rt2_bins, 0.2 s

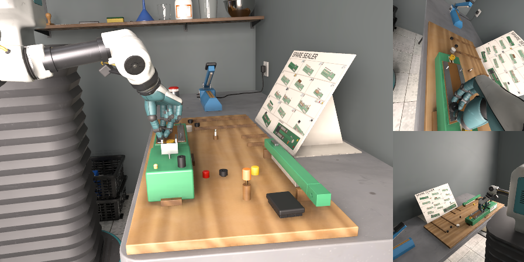R 411 -350 92, -1 -1 -100, 65 76 -1, 4, tips 9 35 123, 25 57 125, 6 51 123, -10 40 61, -21 40 55. Base. Camera 377 -1151 315, 15 95 -27, 99 -17 -5

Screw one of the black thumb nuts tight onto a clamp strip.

0 128 128 128 127 127 67 255 130 129 127 128 128 128 128 127 127 128 128 127 128 128 127 128 128 128
